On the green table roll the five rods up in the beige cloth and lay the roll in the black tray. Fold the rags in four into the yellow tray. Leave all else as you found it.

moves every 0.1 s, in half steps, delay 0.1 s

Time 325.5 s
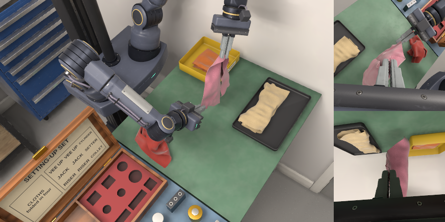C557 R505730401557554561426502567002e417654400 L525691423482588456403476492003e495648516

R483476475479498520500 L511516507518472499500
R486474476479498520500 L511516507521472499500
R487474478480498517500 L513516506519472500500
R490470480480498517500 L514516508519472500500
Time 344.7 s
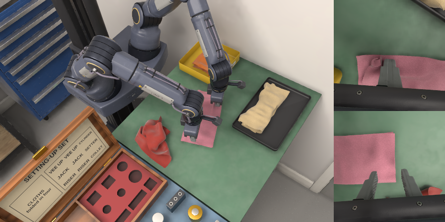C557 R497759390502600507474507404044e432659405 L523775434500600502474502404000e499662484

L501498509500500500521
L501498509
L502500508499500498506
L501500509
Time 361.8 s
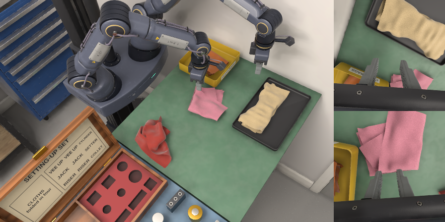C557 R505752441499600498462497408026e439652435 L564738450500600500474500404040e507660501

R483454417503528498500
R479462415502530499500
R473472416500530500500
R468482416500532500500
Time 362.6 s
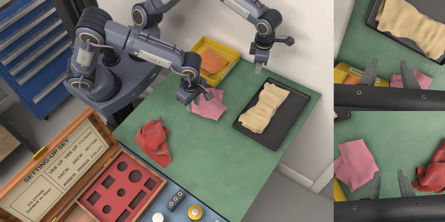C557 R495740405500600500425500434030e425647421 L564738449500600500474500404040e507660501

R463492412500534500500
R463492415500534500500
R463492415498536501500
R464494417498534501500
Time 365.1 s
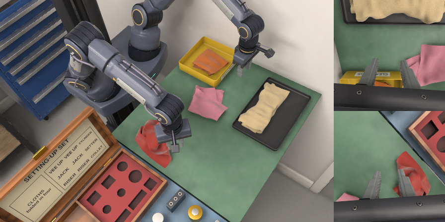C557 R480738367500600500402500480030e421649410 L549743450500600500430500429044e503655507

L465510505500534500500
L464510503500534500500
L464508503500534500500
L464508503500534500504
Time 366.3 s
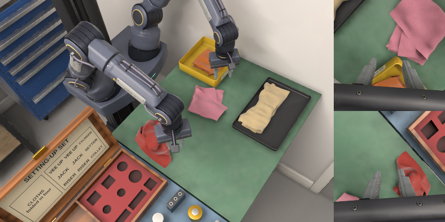C557 R480738367500600500402500480030e421649410 L529750452501600500400501493048e500651513

L462522507500532500500
L462530507500532500500
L460538508499530498500
L460542510499530498500
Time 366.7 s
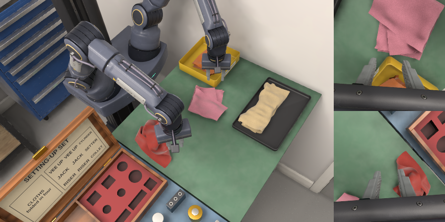C557 R480738367500600500402500480030e421649410 L520756453501600500402501518048e500651513

L458544511499530498500
L460542510499528498507
L467538508499522498500
L475534506499518498500
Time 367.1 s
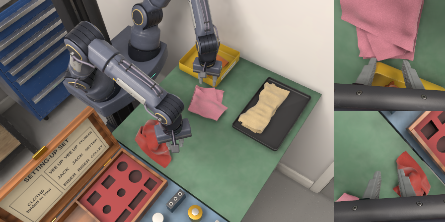C557 R480738367500600500402500480030e421649410 L512765455502600499407502537048e500652511

L484530505
L492524502500506500500
L497520502
L498520501
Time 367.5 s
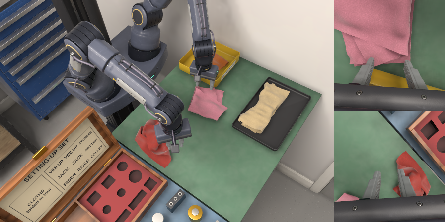C557 R480738367500600500402500480030e421649410 L511770455502600499409503542055e502654508

L498520501
L498518501
L498512501
L499508503
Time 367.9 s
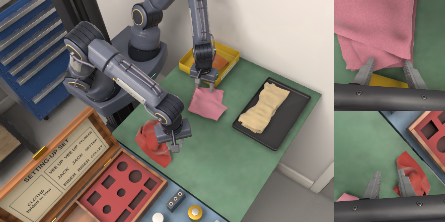C557 R480738367500600500402500480030e421649410 L511774455502600499409502542055e503655506

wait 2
L498500501
hold
L500500500499500498503
hold
L502500499500502500507
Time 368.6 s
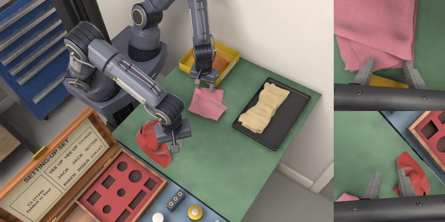C557 R480738367500600500402500480030e421649410 L511775455502600499409503542055e503656506

L503500498500504500500
L502500496500504500510
L501500497500504500500
L501500497500504500503
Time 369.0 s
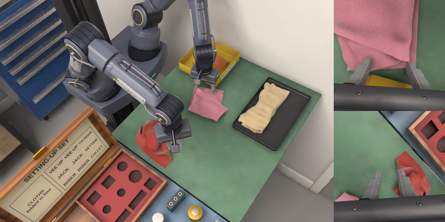C557 R480738367500600500402500480030e421649410 L511775455502600499410503543065e504656506

L503500498500504500500
L503500498500504500504
L502500499500506500500
L502500499500506500503
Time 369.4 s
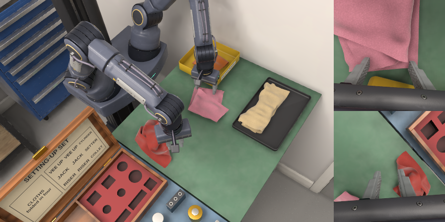C557 R480738367500600500402500480030e421649410 L512775454502600499411502546072e505657506

L502500496500506500500
L502500496500506500504
L502500496499506498500
L501500497499506498504
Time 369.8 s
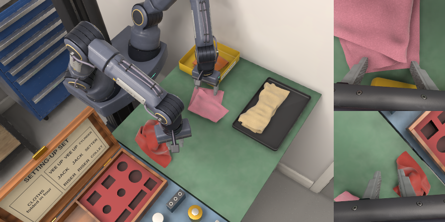C557 R480738367500600500402500480030e421649410 L513775453501600499414502550079e505657506

L501500497500506500500
L501500497500506500500
hold
hold
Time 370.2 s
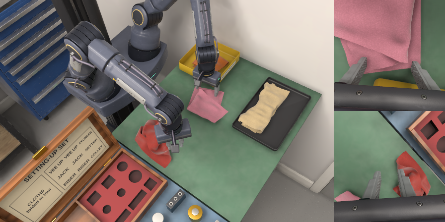C557 R480738367500600500402500480030e421649410 L513775453501600499415502553083e506658505

hold
L500494500
L500488500
L500478500
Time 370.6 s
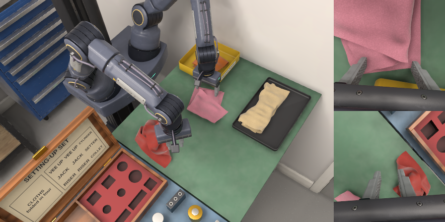C557 R480738367500600500402500480030e421649410 L513774452502600499416502554083e506657506

L500470500
L505466492500502500500
L509470483501504502489
L515476467501508502500e515512493
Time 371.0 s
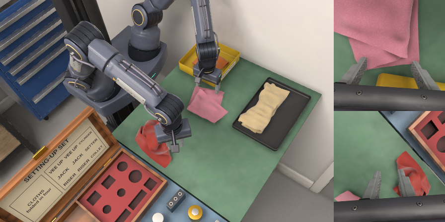C557 R480738367500600500402500480030e421649410 L514768451502600499416502555083e504656508

L520482455502514503479
L525484445502516503500
L528488441502518503486
L529488436502518503500
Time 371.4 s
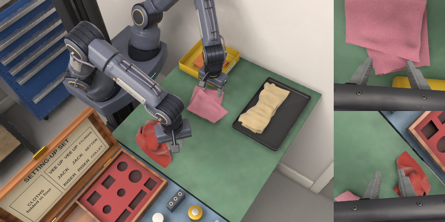C557 R480738367500600500402500480030e421649410 L519765440499600501423499563052e509661503

L530488437502518503500
L529488440502516503500
L525490448502514503488
L518492456501512502500
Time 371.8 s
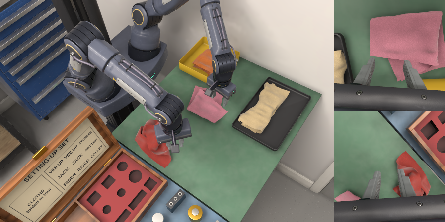C557 R480738367500600500402500480030e421649410 L525763429496600503430495571046e511666496

L511494472500508500500
L506496487
hold
hold
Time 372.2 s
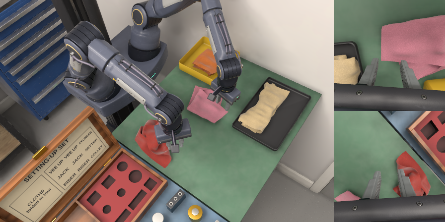C557 R480738367500600500402500480030e421649411 L527762424496600503433495574040e512671491

hold
L499500503500496500500
L499500503500490500500
L499502503500482500500
L501502502500476500500
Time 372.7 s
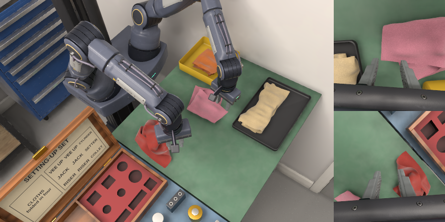C557 R480738367500600500402500480030e421649410 L527762424496600503430495571040e512670491

L500504500500470500500
L500504500500466500500
L499504503500466500500
L499504503500468500500
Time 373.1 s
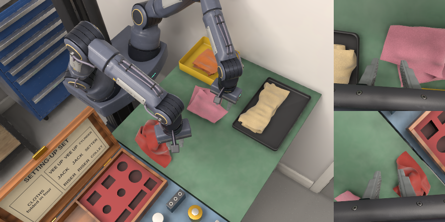C557 R480738367500600500402500480030e421649410 L528763424495600502415494552040e511670490

L498504501500466500500
L500506500500466500500
L501506502500466500500
L499504503500468500500
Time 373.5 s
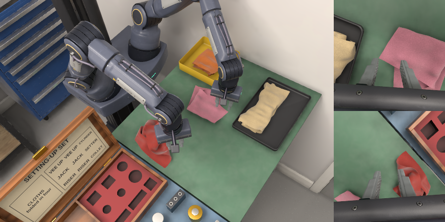C557 R480738367500600500402500480030e421649410 L528765424494600501405494530040e510669490

L499504503500466500500
L501504502500466500500
L501506502500468500500
L498504501499468498500
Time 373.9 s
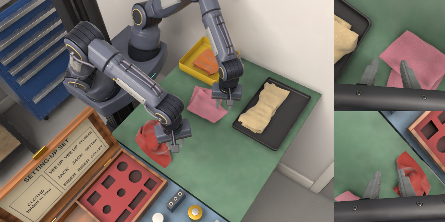C557 R480738367500600500402500480030e421649410 L528766424494600500401494510040e510669489

L498504501500466500500
L499504503500466500500
L501506502500466500500
L501504502500468500500
